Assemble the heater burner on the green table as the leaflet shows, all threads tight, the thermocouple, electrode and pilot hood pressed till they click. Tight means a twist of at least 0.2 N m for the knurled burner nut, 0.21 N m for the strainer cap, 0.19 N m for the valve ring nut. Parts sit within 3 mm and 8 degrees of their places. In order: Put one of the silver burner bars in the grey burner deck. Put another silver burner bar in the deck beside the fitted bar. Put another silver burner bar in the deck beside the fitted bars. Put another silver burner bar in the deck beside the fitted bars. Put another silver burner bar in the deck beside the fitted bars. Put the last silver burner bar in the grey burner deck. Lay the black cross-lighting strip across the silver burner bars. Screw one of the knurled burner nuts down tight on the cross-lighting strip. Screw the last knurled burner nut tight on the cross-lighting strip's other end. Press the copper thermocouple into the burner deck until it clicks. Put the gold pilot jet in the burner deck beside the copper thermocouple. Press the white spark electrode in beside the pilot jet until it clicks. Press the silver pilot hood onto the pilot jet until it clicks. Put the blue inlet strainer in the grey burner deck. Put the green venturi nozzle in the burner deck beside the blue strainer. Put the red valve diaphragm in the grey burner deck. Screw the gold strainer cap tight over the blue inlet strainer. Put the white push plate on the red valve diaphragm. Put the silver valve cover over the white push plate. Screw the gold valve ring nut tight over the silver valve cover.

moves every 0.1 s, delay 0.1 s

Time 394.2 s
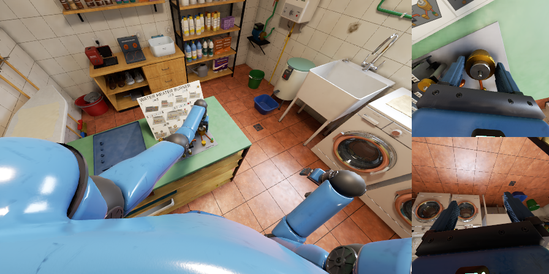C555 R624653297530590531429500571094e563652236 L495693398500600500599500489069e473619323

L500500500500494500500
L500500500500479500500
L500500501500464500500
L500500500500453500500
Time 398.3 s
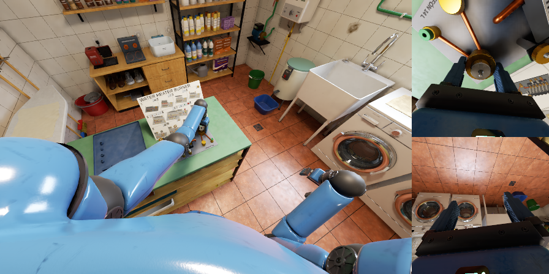C555 R624653297530590531429499571094e563652236 L495694398500600500412500548059e473618323

L499499500500556500500
L499499500500556500500
L499499500500556500500
L499499500500556500500
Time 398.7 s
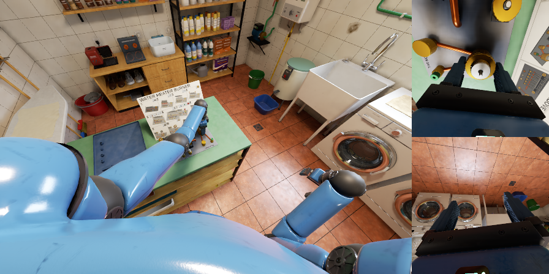C555 R624654297530590531429499571094e563652236 L495694398500600500478500598059e473619323

L499499500500556500500
L499499501500555500500
L499499501500553500500
L500499501500548500500
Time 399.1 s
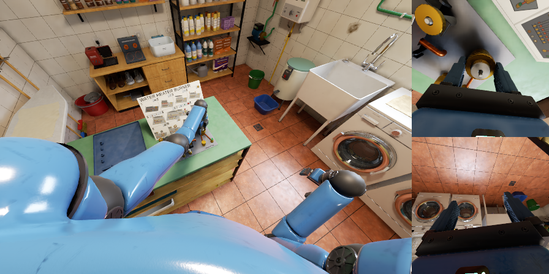C555 R624653297530590531429499571094e563652236 L495694398500600500558500581059e473619323

L500500500500539500506
L500500500500529500500
L500500499500520500500
hold
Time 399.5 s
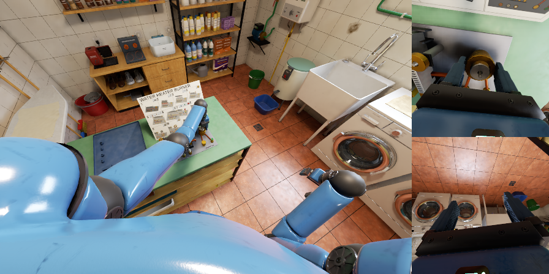C555 R624653297530590531429500571094e563652236 L495694399500600500593500536059e473618323

L500500499500503500500
hold
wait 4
L500500499500501500526
hold
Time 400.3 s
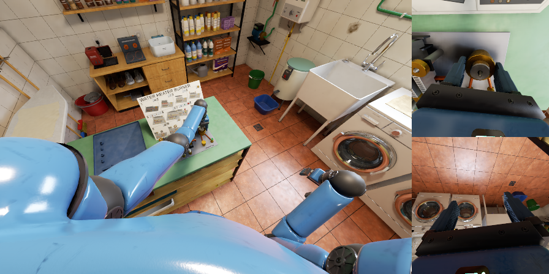C555 R624653297530590531429499571094e563652236 L495694399500600500596500528059e473619323

hold
hold
hold
hold
